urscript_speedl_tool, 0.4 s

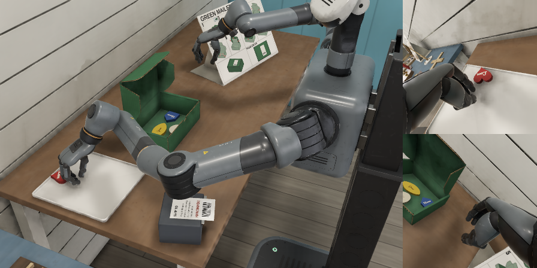R 22 726 1437, -6 100 1, -97 -6 23, 31, tips 17 23 123, 26 70 124, 6 71 125, -15 71 121. L -373 867 949, 0 100 1, 85 -1 53, 5, tips 17 -35 123, 24 -56 125, 6 -56 125, -13 -54 121. Base. Camera 1682, 0 60 80, 100 -1 0

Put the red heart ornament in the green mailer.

speedl(in_tool([0.000, 0.000, 0.000, 0.00, 0.00, 0.00]), a=5) # right
rq_move(171) # right
set_thumb([0.000, 0.000, 0.000]) # right
set_index([0.000, 0.000, 0.000]) # right
set_middle([0.000, 0.000, 0.000]) # right
set_ring([0.000, 0.000, 0.000]) # right
speedl(in_tool([0.007, -0.001, -0.006, -0.03, 0.01, 0.09]), a=5) # left
rq_move(205) # left
set_thumb([0.000, 0.023, 0.000]) # left
set_index([0.006, -0.035, 0.001]) # left
set_middle([0.000, -0.027, -0.002]) # left
set_ring([-0.002, -0.028, 0.000]) # left
set_base([0.000, 0.000, 0.000])
